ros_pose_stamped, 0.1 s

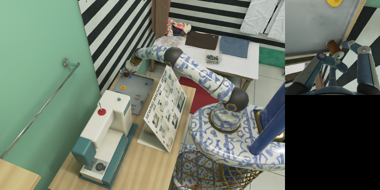R 644 -404 43, 39 -22 -90, 78 -44 44, 50, tips 0 27 99, 31 18 147, -31 18 146. Base. Camera 391 650 1102, 9 -63 -77, -99 -13 -1
pose: {position: {x: 0.6442, y: -0.4039, z: 0.0425}, orientation: {x: 0.841, y: 0.491, z: 0.115, w: 0.196}}
gripper: {position: 0.0499}
thumb: {thumb_x: 0.0000, thumb_y: 0.0270, thumb_z: 0.0986}
index: {index_x: 0.0309, index_y: 0.0182, index_z: 0.1466}
middle: {middle_x: -0.0312, middle_y: 0.0180, middle_z: 0.1463}
base: {forward: 0.0000, left: 0.0000, turn_left: 0.000}

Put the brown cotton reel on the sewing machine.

pose: {position: {x: 0.6440, y: -0.4039, z: 0.0423}, orientation: {x: 0.841, y: 0.491, z: 0.115, w: 0.196}}
gripper: {position: 0.0491}
thumb: {thumb_x: 0.0000, thumb_y: 0.0280, thumb_z: 0.1000}
index: {index_x: 0.0284, index_y: 0.0168, index_z: 0.1466}
middle: {middle_x: -0.0292, middle_y: 0.0166, middle_z: 0.1463}
